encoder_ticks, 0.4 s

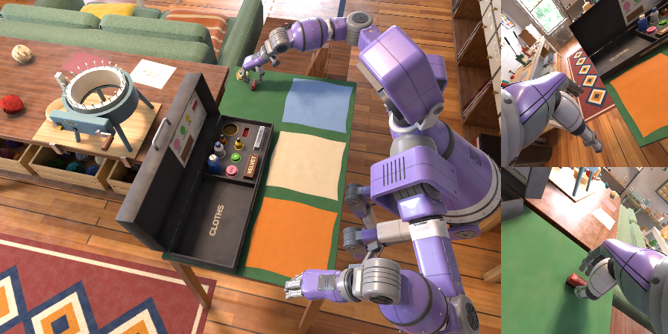R joints 123 65 -90 87 -108 54 -151, 632 -365 41, -1 0 -100, 100 0 -1, 30, tips 15 24 125, 24 70 125, 6 69 126, -10 40 66. L joints -15 66 96 118 93 -97 4, 325 482 208, 0 0 -100, -100 0 0, 96, tips 15 12 123, 21 -106 124, 4 -106 125, -13 -107 122. Torso joints 272. Base. Camera 401 717 1096, 13 -53 -84, -98 -18 -4
3451,2786,1020,3042,822,2663,325,30,15,24,125,24,70,125,6,69,126,-10,40,66,1873,2804,3142,3388,3106,943,2098,96,15,12,123,21,-106,124,4,-106,125,-13,-107,122,272,0,0,2048

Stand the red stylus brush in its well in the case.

3434,2784,1015,3044,805,2646,342,30,15,25,125,23,69,125,6,69,126,-10,40,67,1873,2804,3143,3388,3106,943,2098,96,15,12,123,21,-106,124,4,-106,125,-13,-107,122,272,0,0,2048
